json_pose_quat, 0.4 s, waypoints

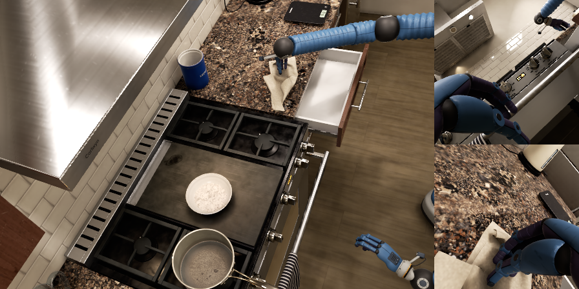R 822 -763 929, 4 1 -100, -43 -90 -2, 12, tips 15 27 144, 23 55 142, 6 55 142, -11 53 138. L 904 92 737, 38 -73 -56, -27 50 -83, 37, tips 15 -16 145, 23 -67 142, 6 -67 142, -11 -68 137. Camera 1418 565 2310, -9 -61 -79, -92 36 -17
{"right": {"position": [0.822, -0.763, 0.929], "rotation": [0.008, -0.976, 0.218, -0.016], "gripper": 0.012, "thumb": [0.015, 0.027, 0.144], "index": [0.023, 0.055, 0.142], "middle": [0.006, 0.055, 0.142], "ring": [-0.011, 0.053, 0.138]}, "left": {"position": [0.904, 0.092, 0.737], "rotation": [0.111, -0.214, 0.858, -0.453], "gripper": 0.037, "thumb": [0.015, -0.016, 0.145], "index": [0.023, -0.067, 0.142], "middle": [0.006, -0.067, 0.142], "ring": [-0.011, -0.068, 0.137]}}

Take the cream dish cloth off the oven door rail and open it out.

{"right": {"position": [0.814, -0.794, 0.927], "gripper": 0.000, "thumb": [0.016, 0.044, 0.143], "index": [0.022, 0.046, 0.139], "middle": [0.006, 0.050, 0.140], "ring": [-0.011, 0.049, 0.137]}, "left": {"rotation": [0.111, -0.214, 0.858, -0.454], "gripper": 0.036, "index": [0.023, -0.066, 0.142]}}
